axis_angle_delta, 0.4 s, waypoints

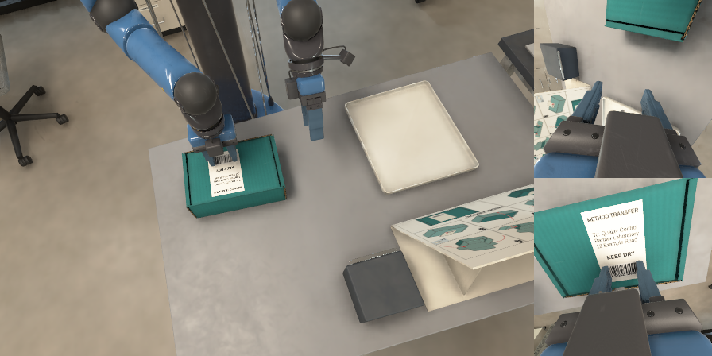R 442 -22 94, 3 0 -100, -1 -100 0, 43. L 448 194 147, 50 -1 -86, -86 2 -50, 66. Base. Camera 862 73 805, -43 0 -90, 19 98 -10

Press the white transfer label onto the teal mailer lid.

right position: -1.1 0.0 -0.8; rotation: 0.24 0.94 0.23 0.1
left position: 0.0 0.0 0.0
base: 0.0 0.0 0.0
